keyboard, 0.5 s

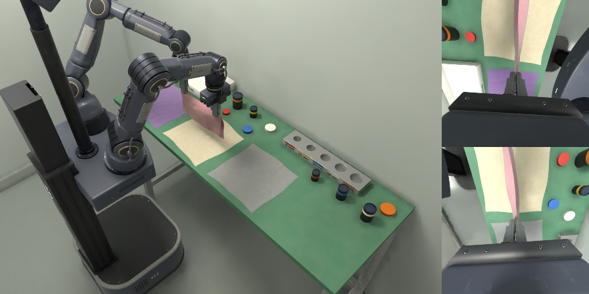R -38 965 1120, 0 100 0, 75 0 66, 2. L -170 965 1268, -1 100 0, -75 -1 -67, 2. Base. Camera 2002, -2 72 70, 100 2 0

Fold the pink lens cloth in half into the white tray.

R> a14 r4 w31 i1 l1 x2 L> a14 r3 w31 i1 l1 x2
